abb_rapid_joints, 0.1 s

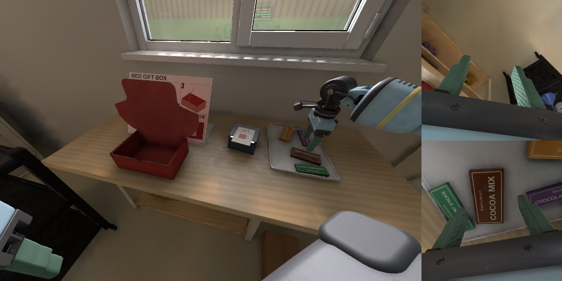R joints 133 84 -95 91 -90 94 -40, 454 -574 80, 0 -1 -100, 73 -69 0, 73. L joints 150 46 -86 132 -62 94 -93, 348 168 202, 0 0 -100, 0 100 0, 60. Torso joints 287. Base. Head -25 39. Camera 227 -37 439, 70 -33 -63, -42 -91 0
T_ROB_R: MoveAbsJ [133.1,84.1,-94.9,91.2,-89.5,93.7,-39.7], vmax, fine, tool0;
T_ROB_R: g_MoveTo 72.7;
T_ROB_L: MoveAbsJ [150.5,46.4,-86.5,132.3,-61.7,94.1,-92.5], vmax, fine, tool0;
T_ROB_L: g_MoveTo 60.5;
Set_torso [287.0];
Set_base [0.0,0.0,0.0];
Set_head [-25.0,39.1];

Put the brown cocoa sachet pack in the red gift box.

T_ROB_R: MoveAbsJ [133.0,83.7,-94.9,91.1,-89.5,93.8,-39.5], vmax, fine, tool0;
T_ROB_L: MoveAbsJ [150.2,46.8,-86.6,132.1,-62.0,94.2,-93.1], vmax, fine, tool0;
Set_base [14.5,11.5,-1.4];
